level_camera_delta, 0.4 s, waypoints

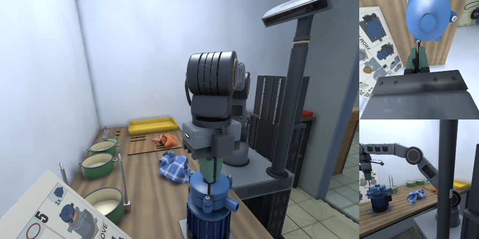R 56 198 278, 0 100 0, 94 0 35, 5. Base. Camera 445, -1 30 95, 100 2 0

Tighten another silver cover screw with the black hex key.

R542493545500466500497 B500500500
